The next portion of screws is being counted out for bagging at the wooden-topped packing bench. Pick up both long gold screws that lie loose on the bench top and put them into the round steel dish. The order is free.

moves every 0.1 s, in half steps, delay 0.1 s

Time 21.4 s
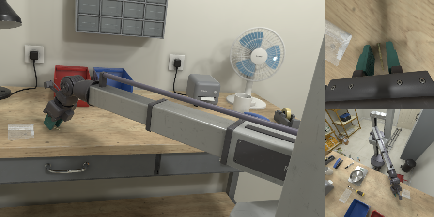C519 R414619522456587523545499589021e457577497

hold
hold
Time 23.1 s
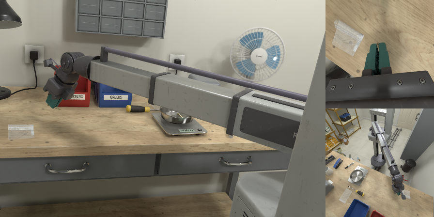C519 R414600522456587523546499589003e457557497

R562498521499510501500
R597498533499516501500
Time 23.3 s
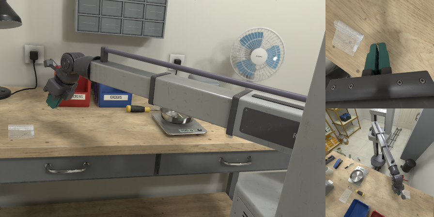C519 R416600523456586523546500589003e458558497

R611498538500520500500
R618498542501520501500
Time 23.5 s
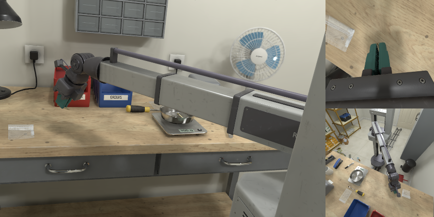C519 R427600527456586526552501585003e471557500

R623498543501522501500
R623498543501522501500
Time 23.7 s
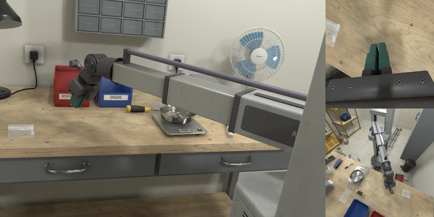C519 R439599531458586529558501582003e482557501

R621500542500522500500
R621500542501520499500
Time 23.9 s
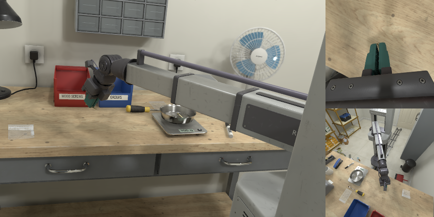C519 R448599534459586532562501578003e487557502

R621500542503520500500
R618498542501522501500
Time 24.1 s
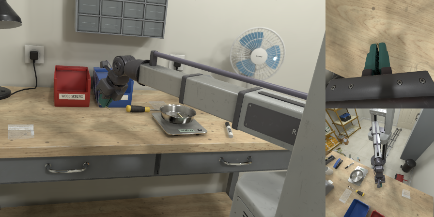C519 R460599538461585535568501574003e497557504

R618498542501522501500
R618498542501522499500
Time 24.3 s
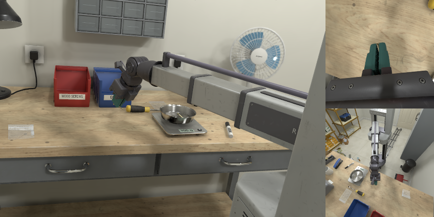C519 R472599542463585538573501569003e507557505

R621500542503522500500
R620500540501520501500
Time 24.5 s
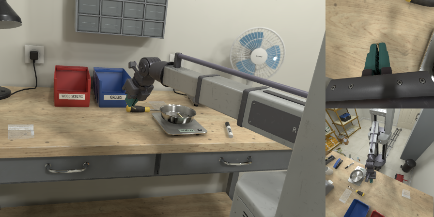C519 R487599547467585542579500562003e521557508

R621498542501520501500
R621498542500522500500
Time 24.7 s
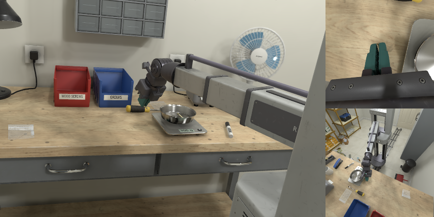C519 R499599551469584544583501556003e530558510

R617498541501522499500
R597500533501518499500
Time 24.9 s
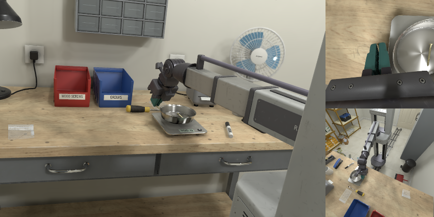C519 R508598555472584546586501551003e535557511

R572500525501512499500
R539500514
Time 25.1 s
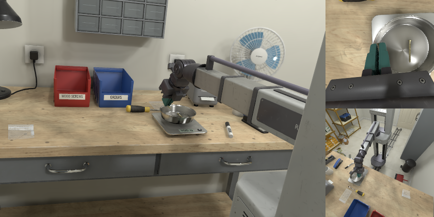C519 R520598559475584548589500545003e545557513

hold
R501500501500502500500
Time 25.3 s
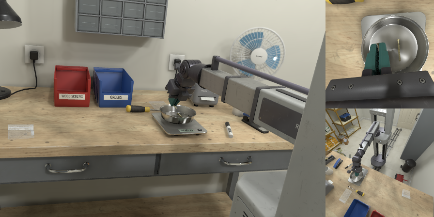C519 R524598560476584549590500544003e546557514

R499500499
hold
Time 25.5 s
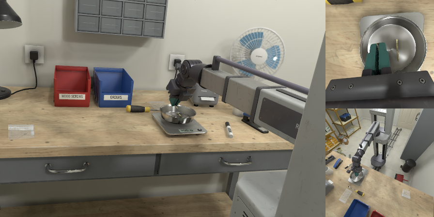C519 R524598560477584549590500543003e546557514

hold
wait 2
R500510500e500510500
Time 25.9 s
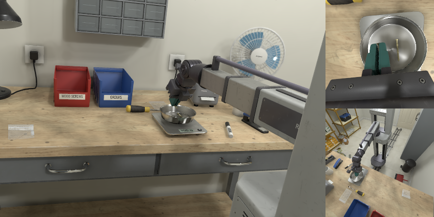C519 R523598560477584549590500543003e546557514

R500526500e500528500
R500544500e500542503
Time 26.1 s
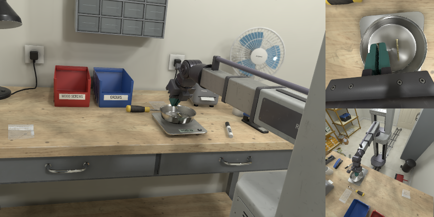C519 R523599560477584549590500543003e546558514

R500552500e500548503
R500548500e500550500
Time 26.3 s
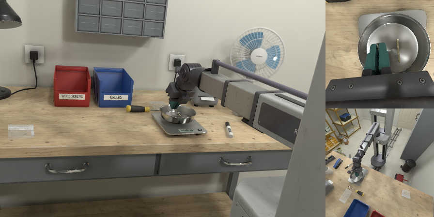C519 R523604560477584549590500543003e546564514

R500536500e500536500
hold
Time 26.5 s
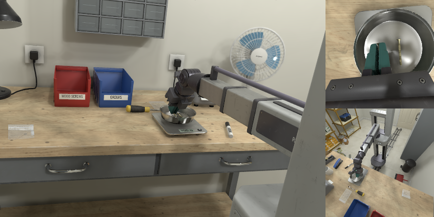C519 R523608560477584549590500543003e546567514

hold
hold
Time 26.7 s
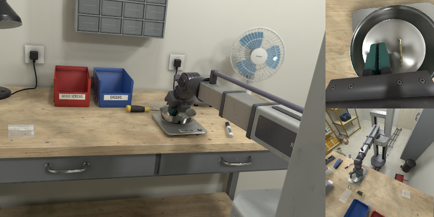C519 R523610560477584549590500543003e546569514

hold
hold
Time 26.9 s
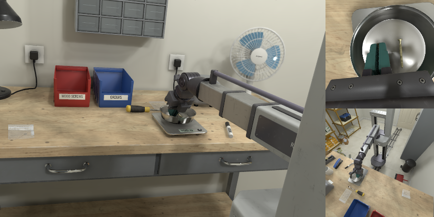C519 R523610560477584549590500543003e546569514

R500504500496500499500
R501508499493500496519
R500508500493500496500
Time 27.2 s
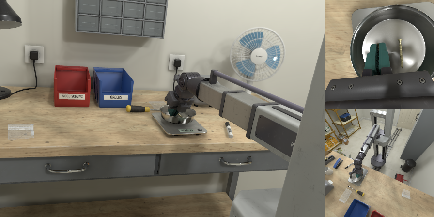C519 R523610560477585548590500543003e546569515

hold
hold
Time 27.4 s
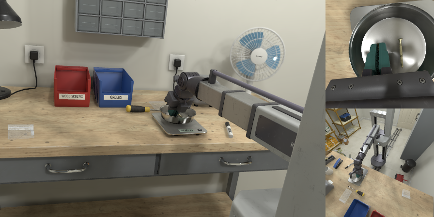C519 R524611560478586546590500543003e546569515

hold
hold
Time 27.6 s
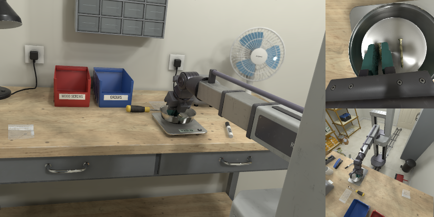C519 R523611560478586546590500543016e545569515

hold
hold
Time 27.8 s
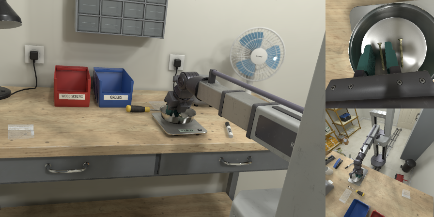C519 R523611560478586546590500543022e545569515

R500496500
R500484500e500484500
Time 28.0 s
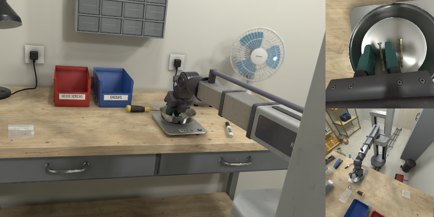C519 R523611560478586546590500543022e545569515

R500466500e501468499
R501448499e503454497
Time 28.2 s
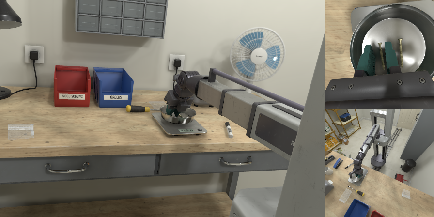C519 R523608560478586546590500543022e545566515

R501440499e503450494
R500438500e503450494
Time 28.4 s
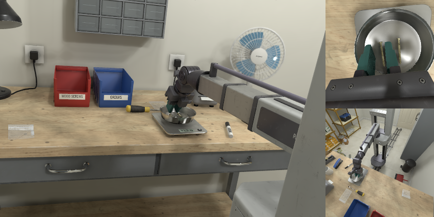C519 R524603560478586546590500543022e546561515

R500444500e500452500
R500454500e497452506
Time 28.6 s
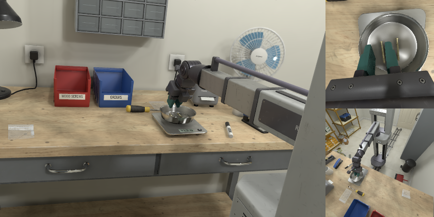C519 R524597560478586547590500543022e546556515

R500474500
hold
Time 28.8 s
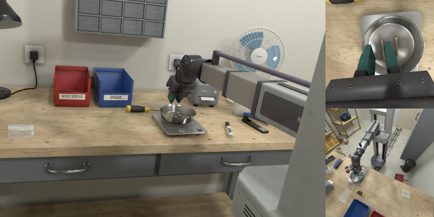C519 R524594560478586546590500543022e546552515

hold
hold
